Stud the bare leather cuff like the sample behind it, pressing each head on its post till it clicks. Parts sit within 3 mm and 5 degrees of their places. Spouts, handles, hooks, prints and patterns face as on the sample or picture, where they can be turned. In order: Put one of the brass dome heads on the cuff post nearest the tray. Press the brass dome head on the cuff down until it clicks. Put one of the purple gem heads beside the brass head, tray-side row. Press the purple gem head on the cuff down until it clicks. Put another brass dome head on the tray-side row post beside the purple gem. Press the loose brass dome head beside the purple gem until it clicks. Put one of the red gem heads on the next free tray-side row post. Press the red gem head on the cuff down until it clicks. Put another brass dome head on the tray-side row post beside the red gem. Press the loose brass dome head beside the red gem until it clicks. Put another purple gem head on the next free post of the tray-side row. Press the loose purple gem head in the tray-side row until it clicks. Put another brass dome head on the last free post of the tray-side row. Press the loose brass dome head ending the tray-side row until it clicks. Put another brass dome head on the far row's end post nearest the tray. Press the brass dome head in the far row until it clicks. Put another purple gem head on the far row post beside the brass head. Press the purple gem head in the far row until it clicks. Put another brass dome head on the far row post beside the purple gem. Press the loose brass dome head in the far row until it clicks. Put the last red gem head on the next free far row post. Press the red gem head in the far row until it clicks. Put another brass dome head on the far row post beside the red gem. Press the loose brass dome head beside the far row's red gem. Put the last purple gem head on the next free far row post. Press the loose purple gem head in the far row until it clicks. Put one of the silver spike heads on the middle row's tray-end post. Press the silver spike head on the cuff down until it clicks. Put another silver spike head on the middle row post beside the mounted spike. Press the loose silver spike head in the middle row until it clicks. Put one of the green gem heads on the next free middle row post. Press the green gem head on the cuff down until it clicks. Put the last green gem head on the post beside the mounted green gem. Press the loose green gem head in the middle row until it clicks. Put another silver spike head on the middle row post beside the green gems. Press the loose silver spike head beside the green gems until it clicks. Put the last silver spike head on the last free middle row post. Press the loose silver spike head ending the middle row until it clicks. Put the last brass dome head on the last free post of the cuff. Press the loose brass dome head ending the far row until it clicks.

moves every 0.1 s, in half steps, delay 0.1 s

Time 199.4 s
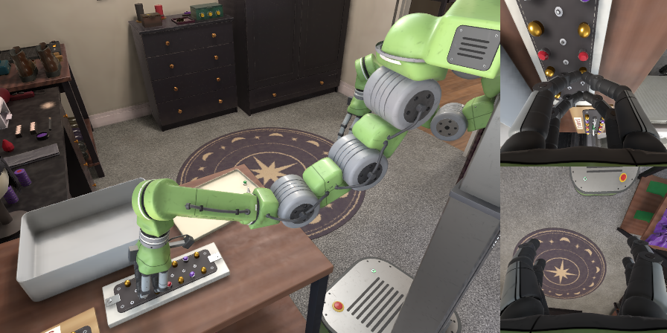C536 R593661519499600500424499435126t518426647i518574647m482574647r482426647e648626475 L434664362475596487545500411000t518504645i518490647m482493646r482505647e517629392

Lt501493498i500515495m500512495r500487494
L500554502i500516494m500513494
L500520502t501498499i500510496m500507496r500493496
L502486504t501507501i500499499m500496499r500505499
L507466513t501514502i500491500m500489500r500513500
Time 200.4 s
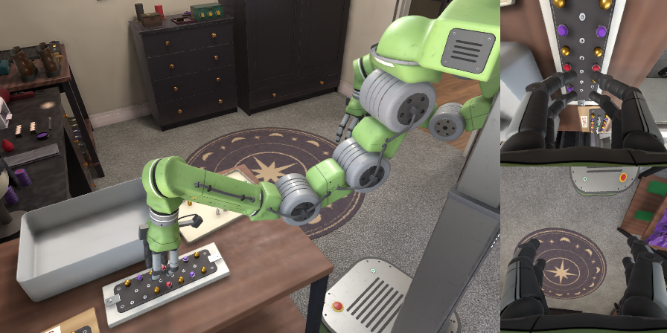C536 R591661519500600500424500435126t518426647i518574647m482574647r482426647e648626475 L441658373476596488545500411021t519519647i518482647m482482647r482518647e522632398

L543504596
L526504600
L500506602
L478506603
L464504602
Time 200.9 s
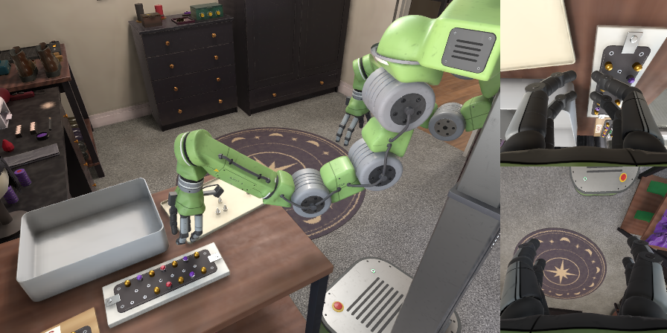C536 R591661519500600500424500435126t518426647i518574647m482574647r482426647e648626475 L448659400476596488545500411022t519519647i518481647m482481647r482519647e530636409

L457502599
L453502595
L451500593
L447500592
L444500588
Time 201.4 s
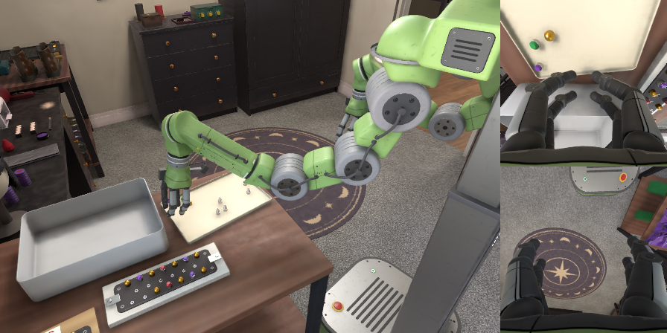C536 R591661519500600500424500435126t518426647i518574647m482574647r482426647e648626475 L436660427478597488546499411022t519519647i518481647m482481647r482519647e519631421

L454506569
L470510543
L486506519
hold
hold
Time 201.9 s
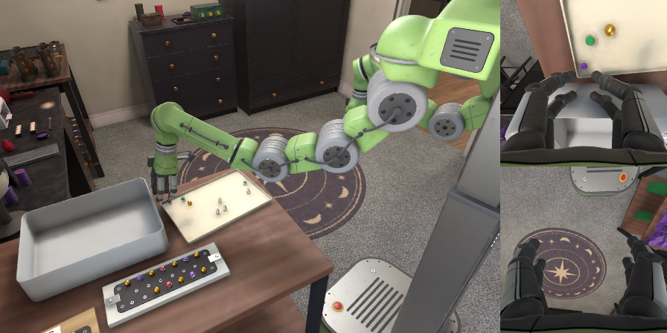C536 R591661519500600500424500435126t518426647i518574647m482574647r482426647e648626475 L425662442478597488546499411022t519519647i518481647m482481647r482519647e510624429

hold
hold
hold
hold
L502512498
L502526498
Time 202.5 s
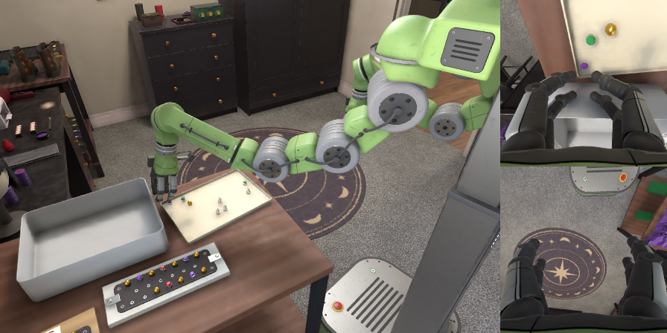C536 R591661519500600500424500435126t518426647i518574647m482574647r482426647e648626475 L424662442477597488545500411022t519519647i518481647m482481647r482519647e510624429

L504524496
L507514491
L509504487
L509500485
L509498487
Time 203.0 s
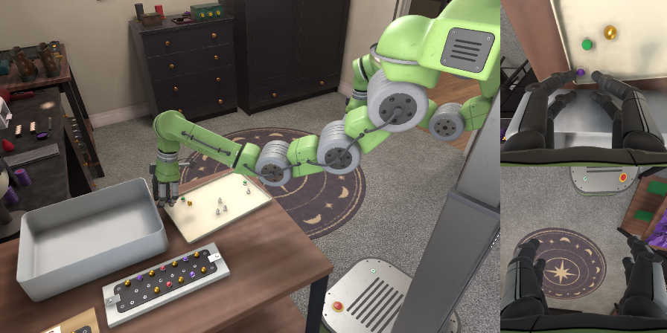C536 R591661519500600500424500435126t518426647i518574647m482574647r482426647e648626475 L425668441477597488545500411022t519519647i518481647m482481647r482519647e512627428

L509498487
L509498487
L509498487
L509498487
L509498487
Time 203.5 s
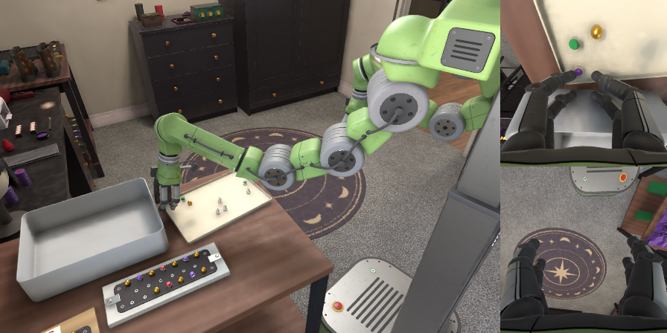C536 R591661519500600500424500435126t518426647i518574647m482574647r482426647e648626475 L427668437477597489545500411022t519519647i518481647m482481647r482519647e513629426

L502500500
L497504512
L497506512
L499506506
hold
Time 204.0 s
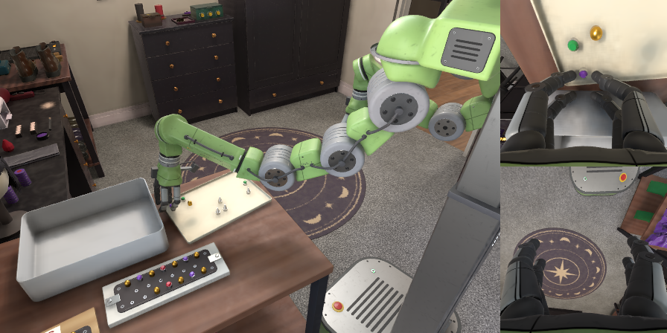C536 R591661519500600500424500435126t518426647i518574647m482574647r482426647e648626475 L427669437477597488545500411022t519519647i518481647m482481647r482519647e513629426

hold
hold
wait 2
L504500498t500497499i500503499m500503499r500497499
Lt500494498i500508498m500508498r500492498
Lt500498499i500502499m500502499r500498499
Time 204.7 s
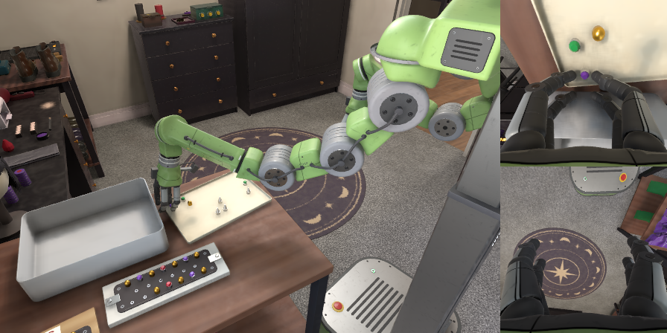C536 R591661519500600500424500435126t518426647i518574647m482574647r482426647e648626475 L427669438477597488545500411022t519519647i518481647m482481647r482519647e513629426

Lt500496499i500506498m500506498r500495498
Lt500502501i500497501m500497501r500502501
hold
Lr500503502
Lt500498501i500501501m500501501r500499501
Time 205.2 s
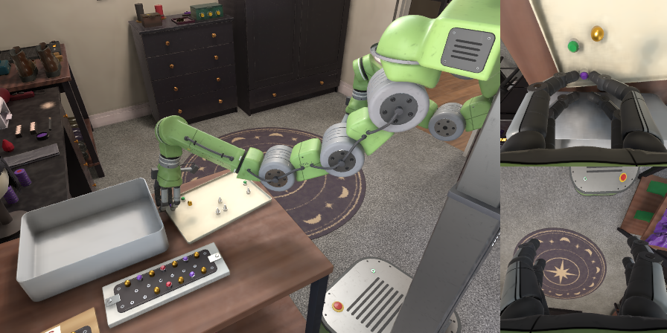C536 R591661519500600500424500435126t518426647i518574647m482574647r482426647e648626475 L427670437477597488545500411015t519516646i518485646m482485646r482515646e513629426

Lt500496500i500504500m500504500r500496500
Lt500495500i500505500m500505500r500495500
Lt500494500i500505500m500505500r500495500
Lt499500500i500500499m500505500r500495500
Lt500500499i500500499m500505500r500495500
